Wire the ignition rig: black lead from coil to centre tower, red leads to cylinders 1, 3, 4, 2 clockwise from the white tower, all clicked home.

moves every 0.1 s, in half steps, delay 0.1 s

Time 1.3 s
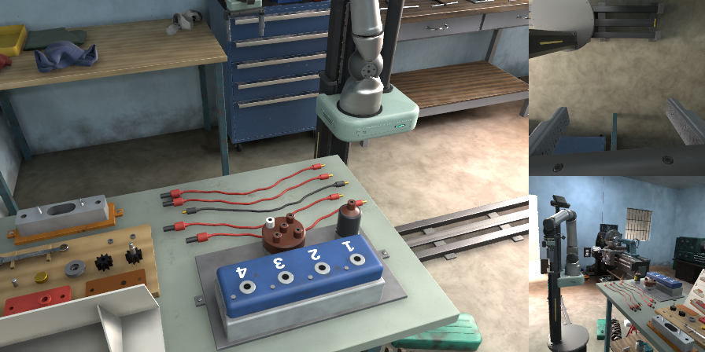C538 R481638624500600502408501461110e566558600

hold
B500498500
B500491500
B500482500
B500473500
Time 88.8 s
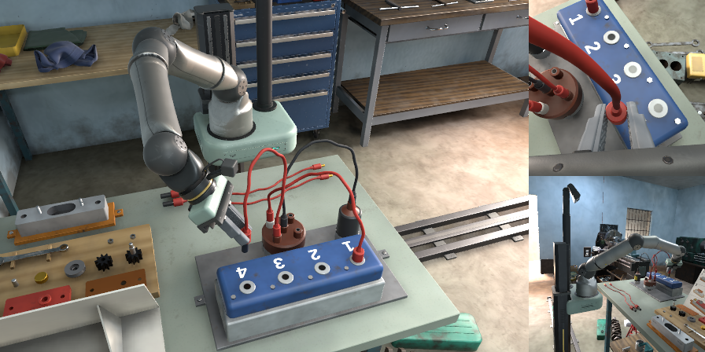C538 R493657399560579494492499400021e437600489

R610510477500476496500
R609510501500486498500
R593508514
R575510515
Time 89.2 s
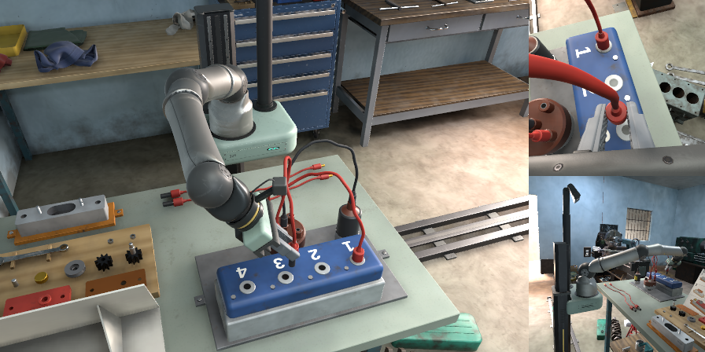C538 R517659393563577509513500401021e456614475

R553512513
R532512506
R514510502
hold
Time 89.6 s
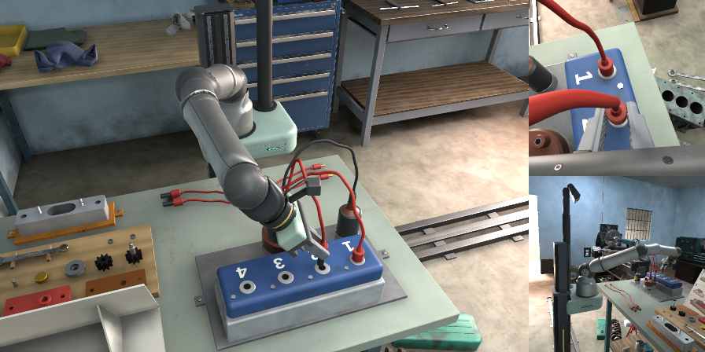C538 R529662396563577509513500401021e460613475

hold
R500498500
hold
hold
R500506502
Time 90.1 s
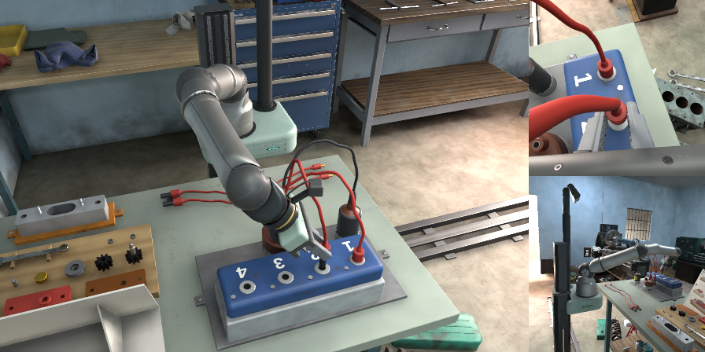C538 R530662396563577509513500401021e460613475

R502514502
R500518502
R500522500
R500524500
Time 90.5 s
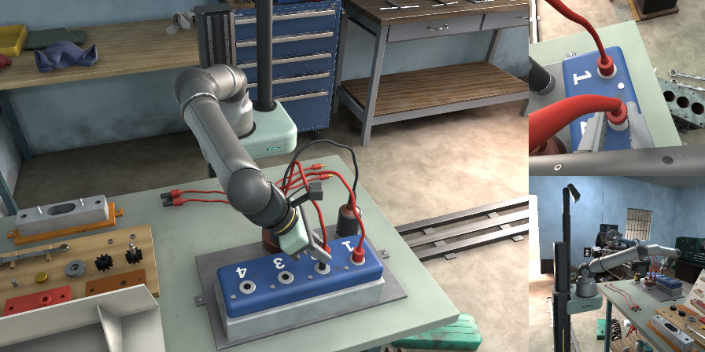C538 R530666396563577509513500401021e460614475

R500528500
R500530500
R500534500
R500532500
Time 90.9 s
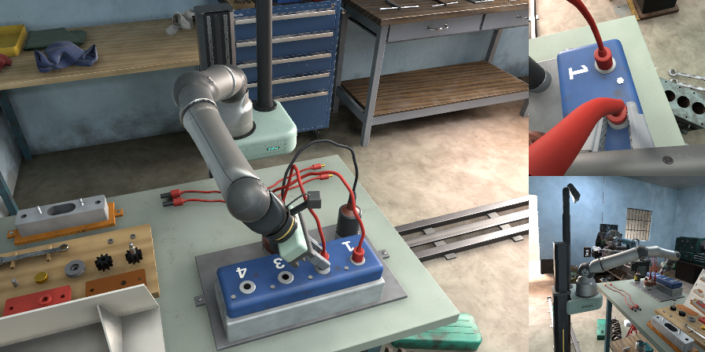C538 R530670396564576508513500401021e459615474

R502534500
R502524500
R500516500
R500508500
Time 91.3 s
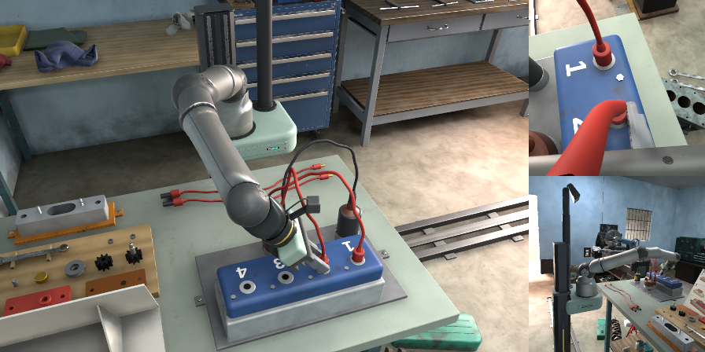C538 R530672396564576508513500401021e458617474

R500498500
R502496500
hold
R500494500
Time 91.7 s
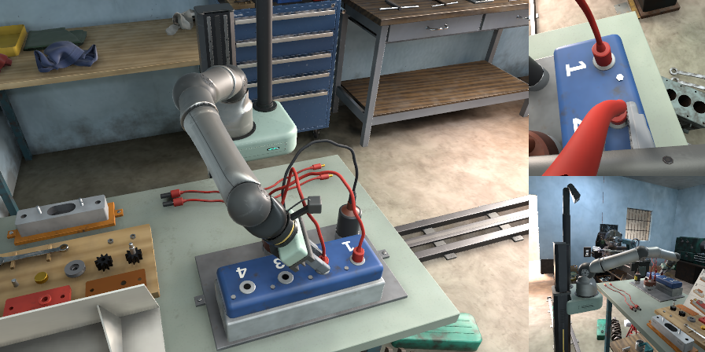C538 R530672396563577509513500401021e459616474

hold
R500494500500500500510
hold
hold
hold
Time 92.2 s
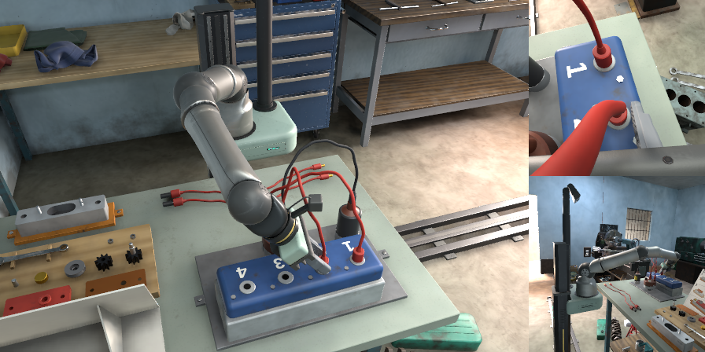C538 R530671396563577509513500401031e459616474

R496502500
R480490500
R460474495
R435458492
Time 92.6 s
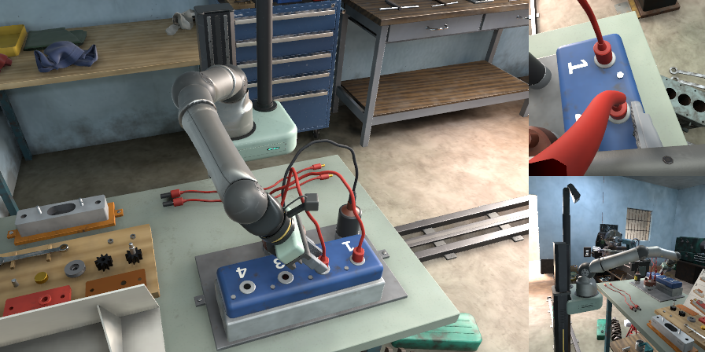C538 R527670396563577509513500401031e458616474

R416450494
R401448506508506501500
R395448519516516502500
R398460544528528505500e434454544
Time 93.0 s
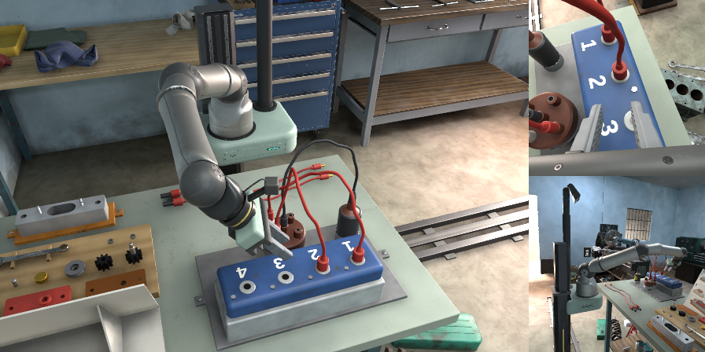C538 R508659396563577509510504401031e451612478

R409472567537538509500
R422480579543542509500
R433484586545544510500
R448492590545544510500
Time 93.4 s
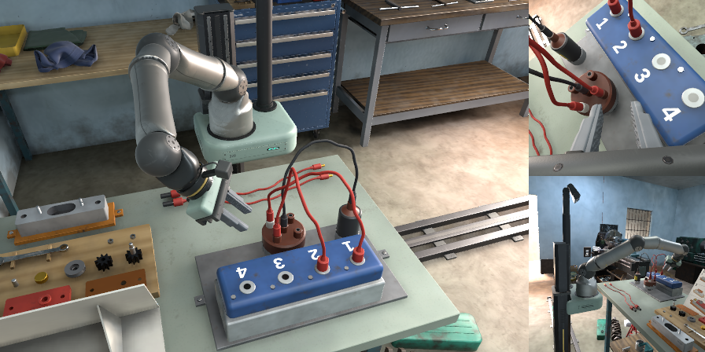C538 R489653411562578513480531407031e437599490

R464498596545544512500
R483504605545544512500
R498508611545544510500
R508510614545544510500
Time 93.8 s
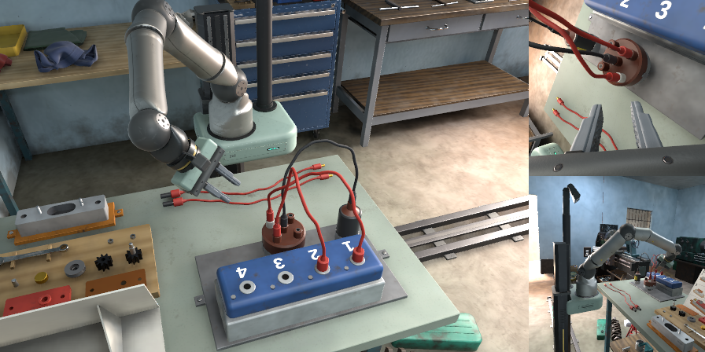C538 R482653433561577518448555435031e434583506

R512514614545544510500
R514514617545544510500
R514514613545544510500
R523518608545546510500e539462561
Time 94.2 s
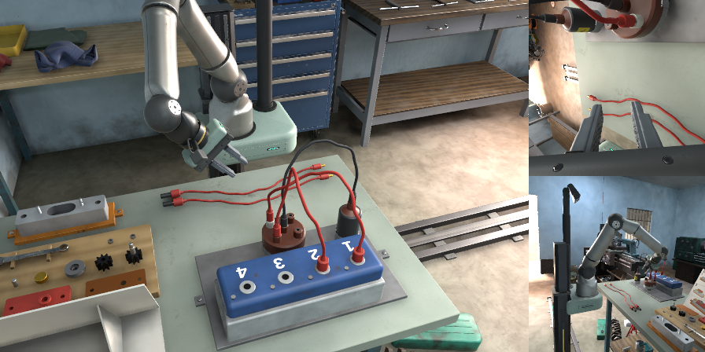C538 R484655458562575522429566477031e440570523

R530522600545544510500
R541530590545544510500
R555538577545544510500
R566546567545544510500
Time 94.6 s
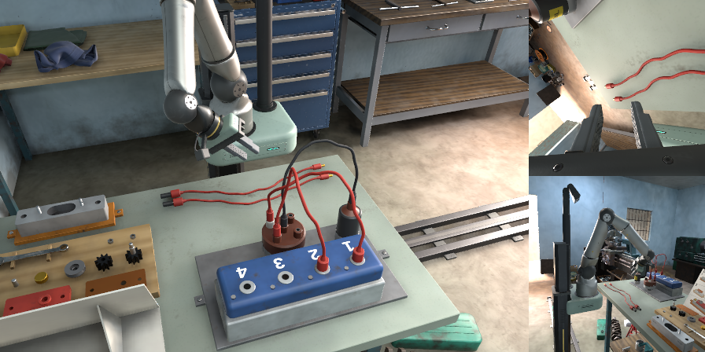C538 R492661479565572525424560526031e449563534

R575552558545544510500
R582556551543544509500
R585556547543544509500
R587556547543544509500
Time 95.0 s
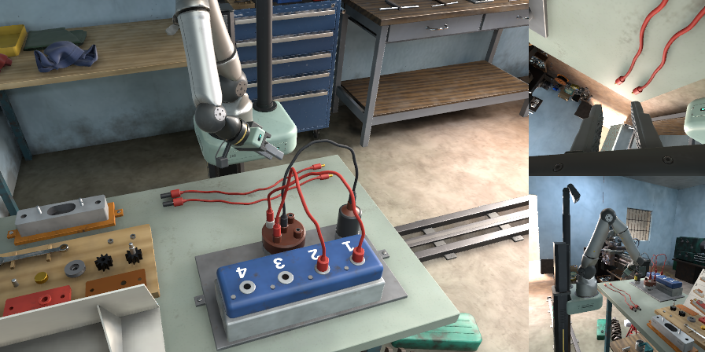C538 R509673491569568526437539567031e453563532

R585558545543544509500e497522443
R576552540537540509500e495526441
R563542532531534508500e499526445
R545530524522524505500e501522458
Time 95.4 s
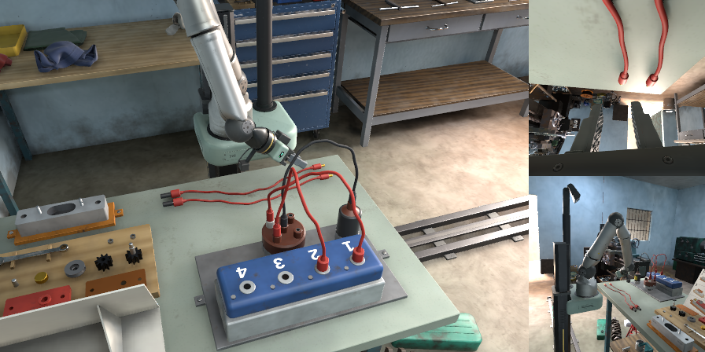C538 R527685501572565524460510591031e453567520

R530520516514516504500e501516472
R513510508e500508488
R504502500502502500500
hold
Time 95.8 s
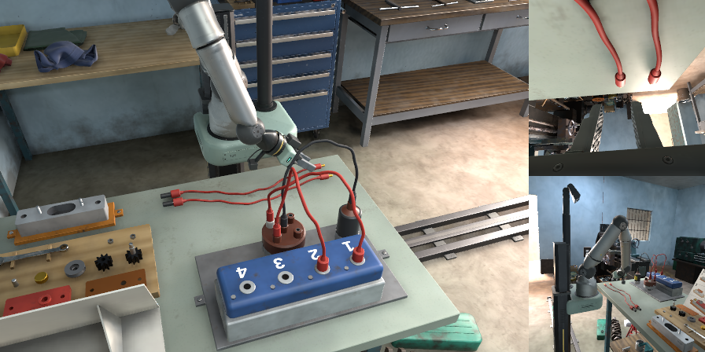C538 R533689504573564523470500595031e453571514

hold
R511514507500500500496
R525532513
R536544517
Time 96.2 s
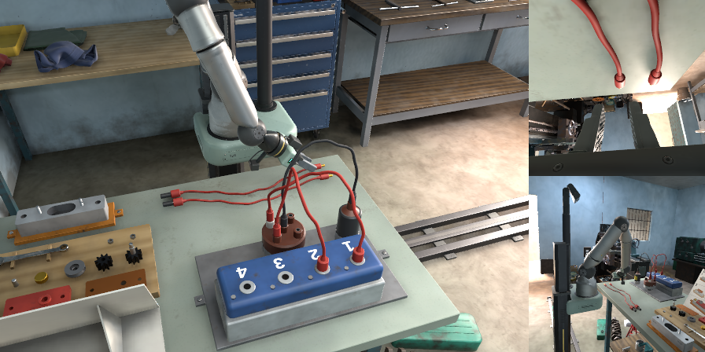C538 R534691505573564523470500595027e453572512

R538546519
R532540516498498500500
R525532511
R521526507
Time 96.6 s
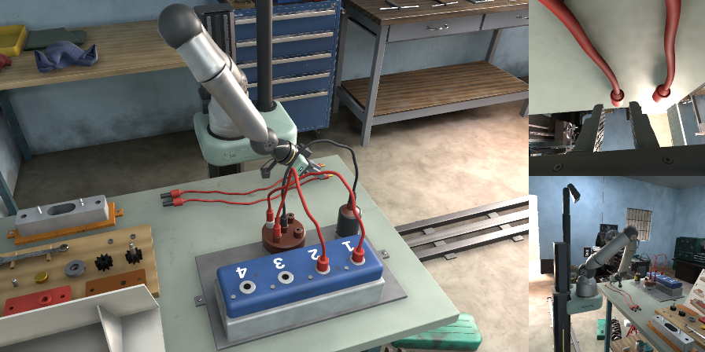C538 R542700508573564523469500595027e451585497

R515522506
R508512503
hold
R500500500
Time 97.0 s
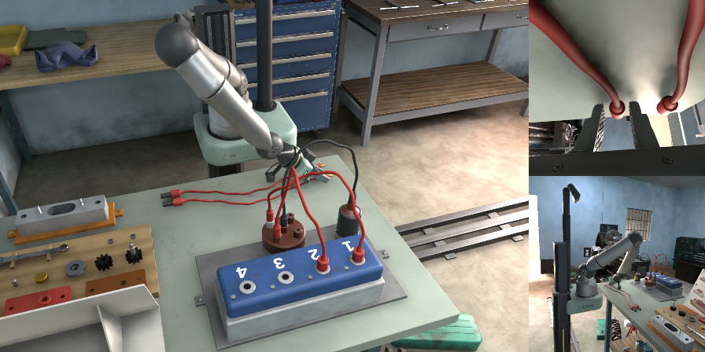C538 R545704509573564523469501595027e449593490

hold
hold
R500500500500500500473
hold
hold
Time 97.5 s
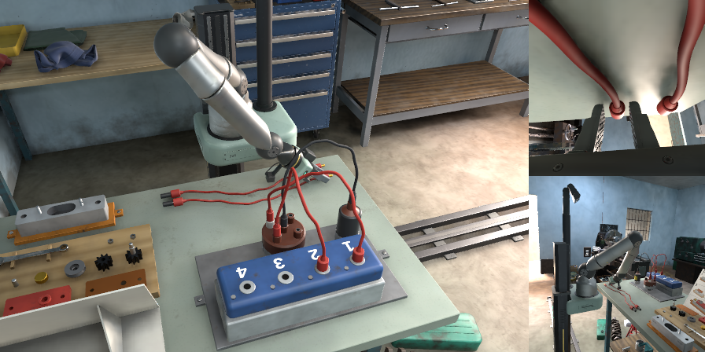C538 R545704509573564523469500595027e449593490

hold
R500496500
R497480496496496503500
R491460489489492507500e533424561
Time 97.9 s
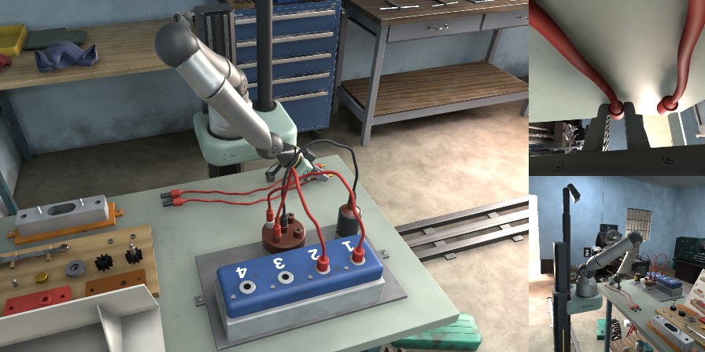C538 R545704509573564523469501595015e449593490

R488446484480488512500e550398597
R484436480474486517500e566388631
R483432478469486520500e577394655
R481432473463484524500e574416664
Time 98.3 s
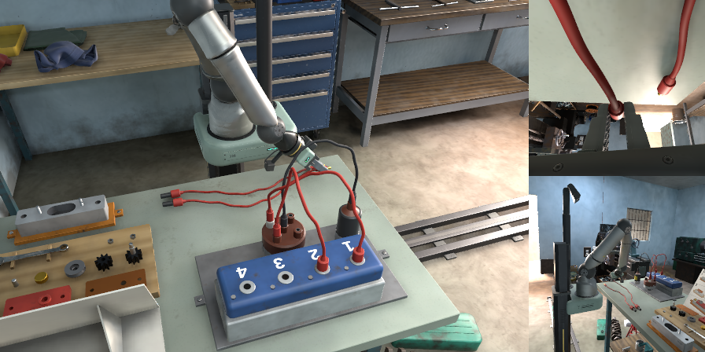C538 R542692506565573519461511591015e459572511

R478432467458480527500
R473434460458476531500
R468438452458474533500
R463452445458472533500
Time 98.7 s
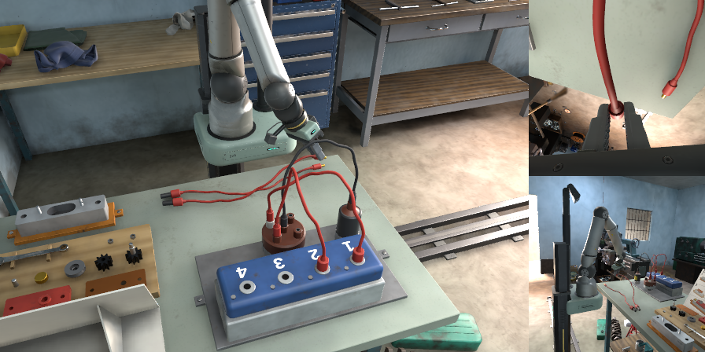C538 R537677499547588503444527578015e473558545

R461468443458470533500
R461478441458470533500
R463482443460470533500
R463482441460470533500
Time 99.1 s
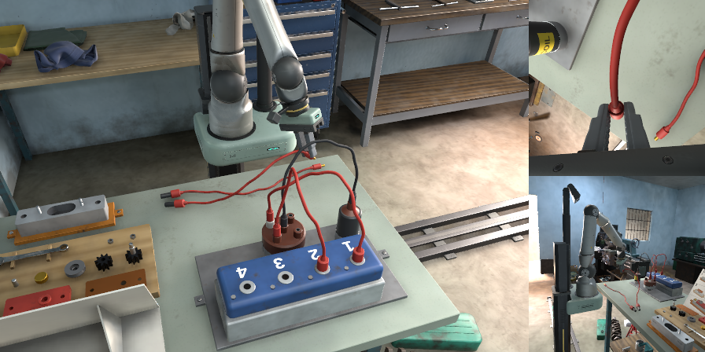C538 R528669487525595481422531554015e476557558

R463484439460470533500
R463482441460468533500
R463480443460468533500
R465482441464470532500
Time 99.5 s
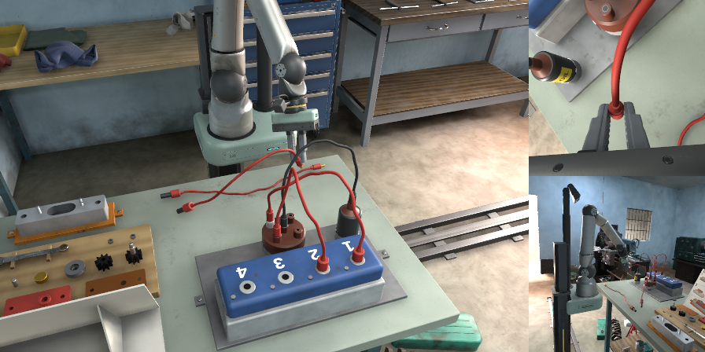C538 R520665474509590457405521525015e477557560

R469486438468470528500
R477496423477472519500
R492512406491476511500e444512382
R500524401497484506500
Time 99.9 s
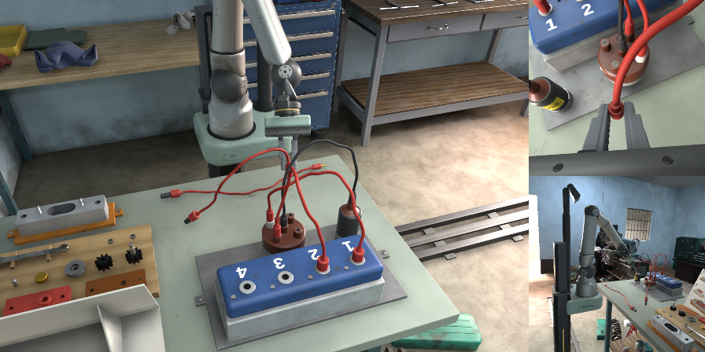C538 R514662459504578438400504500015e475557554

R505526414496490503500
R507524442496494503500
R505524462
R502516480
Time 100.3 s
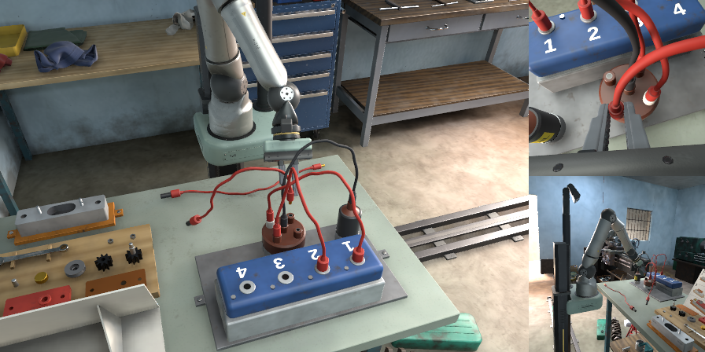C538 R514667441506577437400501491015e465562529

R501506492
hold
hold
hold
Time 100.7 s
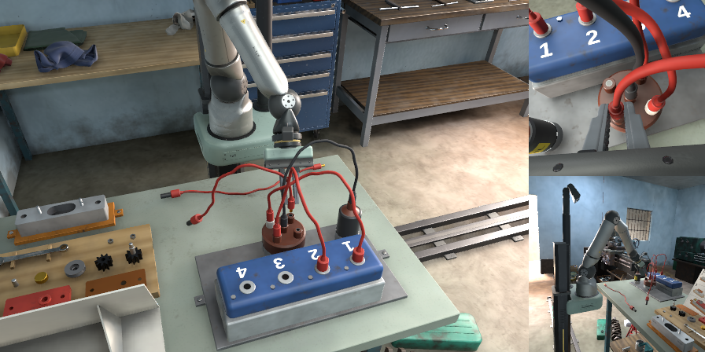C538 R515669438506577436400501491015e464564525

hold
hold
hold
hold
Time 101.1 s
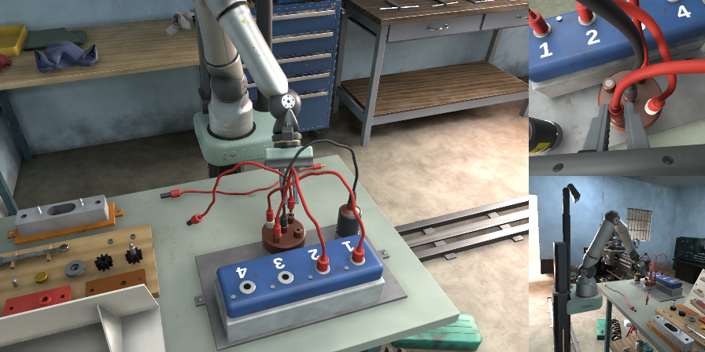C538 R515669438506577436400501491015e464564525

hold
hold
hold
R500508500496500503500
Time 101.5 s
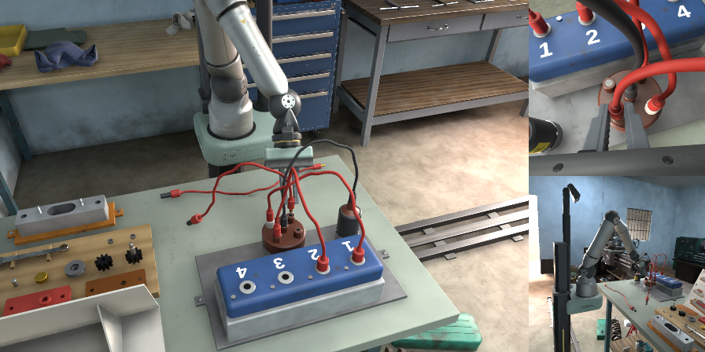C538 R515669438506577437400501491015e464564525

R500514500
R500518500498500502500
R498518500
R500520500
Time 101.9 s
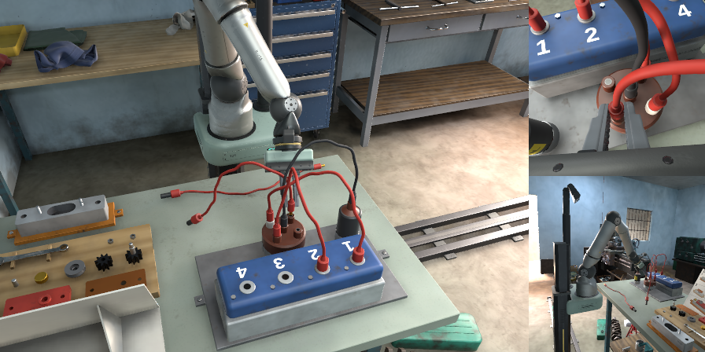C538 R514671438505576435400499491015e464565523

R500522500
R500526500500500500500
R500526500
R500522500
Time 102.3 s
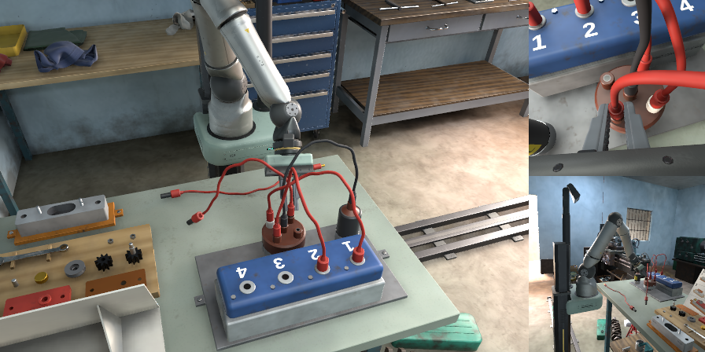C538 R515674438505574433400498491015e464566519

hold
R500508500
R500498500
R500496500
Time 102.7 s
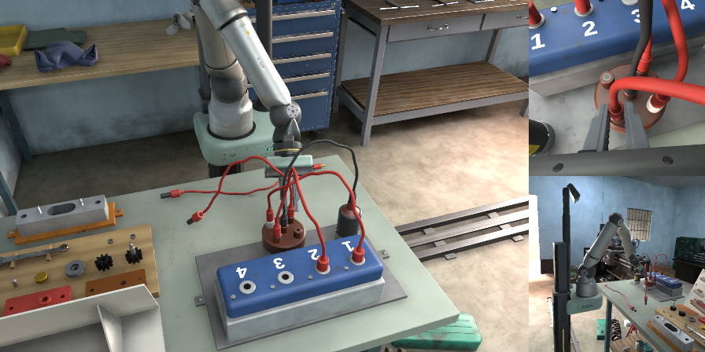C538 R515675438505574433400498491015e464567519

hold
hold
hold
hold
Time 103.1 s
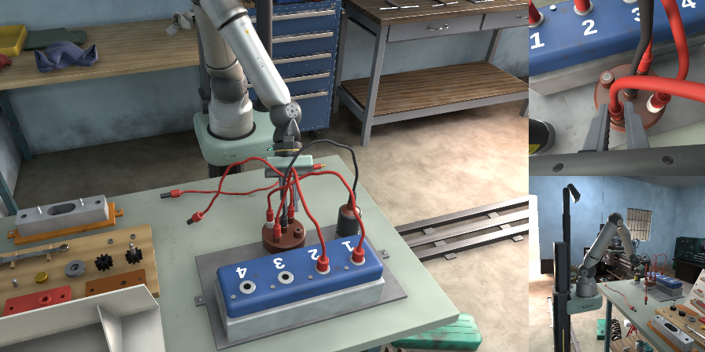C538 R515675438505576435400499491015e464567519

hold
hold
R500496502500500500521
hold
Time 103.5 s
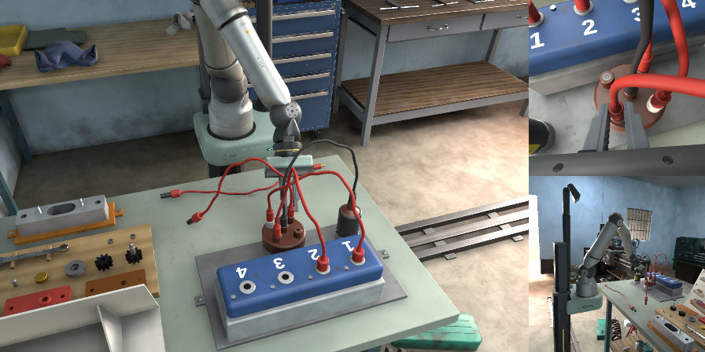C538 R515675438505576435400499491015e464567519

R500498502
hold
R500498502
R498484516
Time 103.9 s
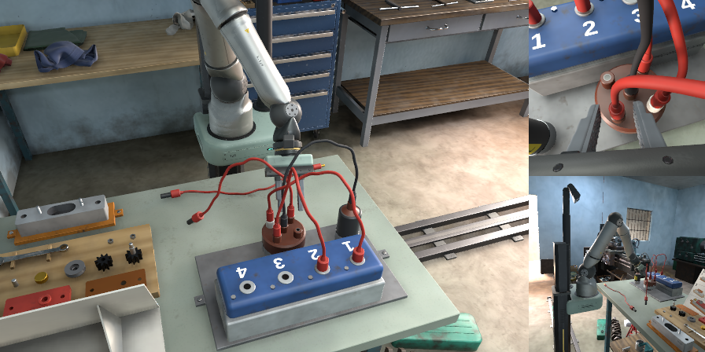C538 R515674438505576435400499491036e464566520

R496468532500500502500
R494450552499498510500
R491444571499496522500
R482458595503492539500
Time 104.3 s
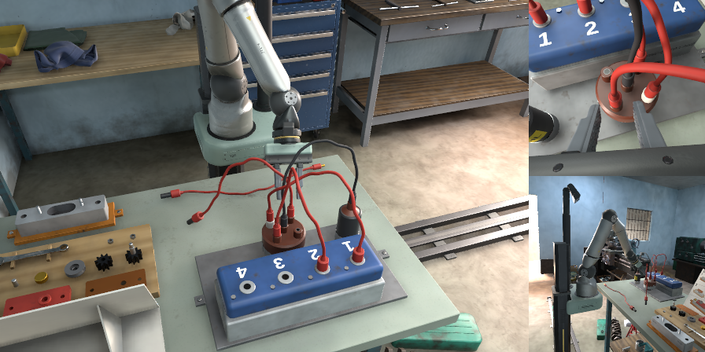C538 R514668445503575434401495490036e467561532

R469482605510488552500
R435510583518486551500
R403530552525486545500
R384542524527486540500
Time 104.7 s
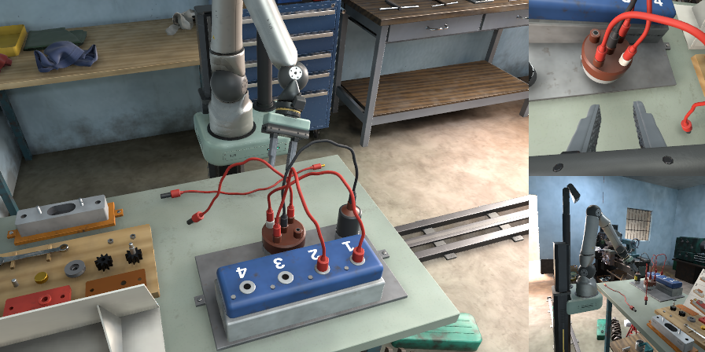C538 R506663465483577438409464481036e476557554

R380544511526486533500
R382544506528486522500
R388542506529486510500
R401536506525486509500
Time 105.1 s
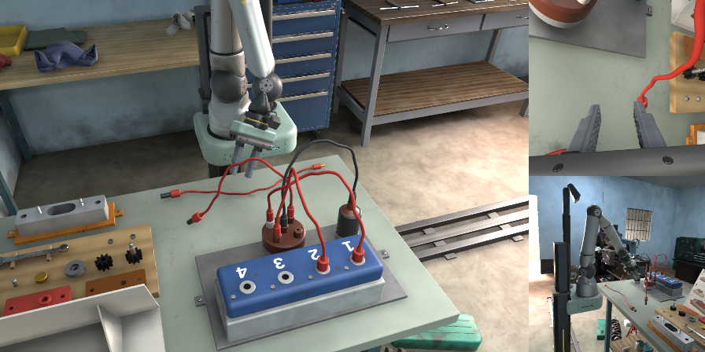C538 R480672468470582452422450462036e474557552

R415530503518488514500
R439520502512492516500
R462512501509494511500
R480506501503498506500
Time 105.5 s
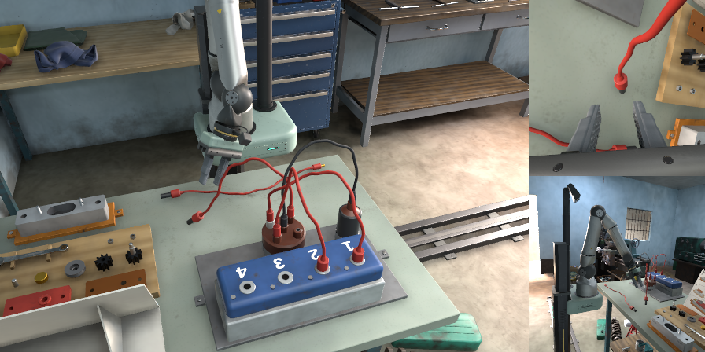C538 R461679469467586462431450448036e468558546

hold
hold
hold
R498516488e473508470
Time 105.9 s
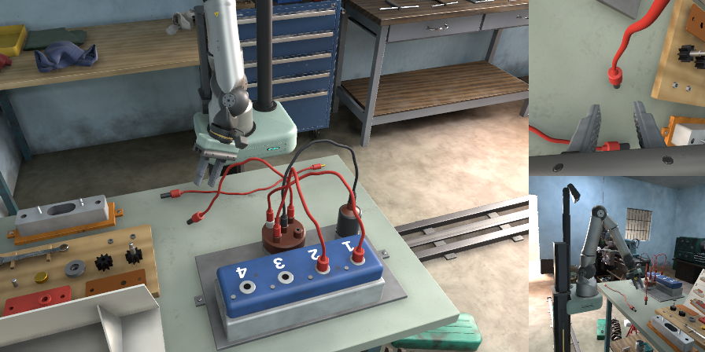C538 R459680469465586463433449446036e467558545

R495536475
R489552462
R491558459500500500500
R490554465500502502500
